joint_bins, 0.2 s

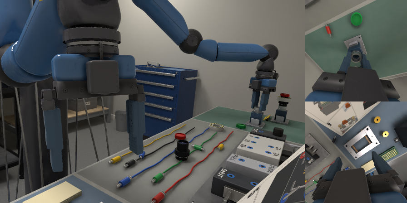R joints 10 11 112 0 -114 17, 496 -289 143, 14 -2 -99, -46 -89 -4, 94. L joints 34 42 50 0 -92 -157, 565 549 82, 0 0 -100, -84 53 0, 32. Torso joints 772. Base. Camera 701 -482 273, -54 82 -21, 83 56 7

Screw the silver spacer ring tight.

128 128 128 128 128 128 255 128 128 127 128 128 117 60 128 128 128 128
